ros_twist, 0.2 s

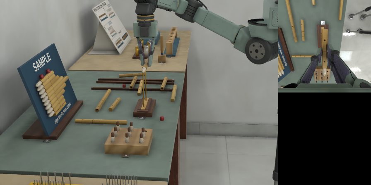R 667 160 1022, 0 1 -100, -100 0 0, 15. Base. Camera 452 1819 1460, 14 -94 -32, -99 -14 -2

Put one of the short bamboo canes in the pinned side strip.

twist: {linear: {x: 0.039, y: -0.043, z: -0.043}, angular: {x: 0.00, y: 0.00, z: 0.00}}
gripper: {position: 0.000}
cmd_vel: {linear: {x: 0.000, y: 0.000}, angular: {z: 0.00}}
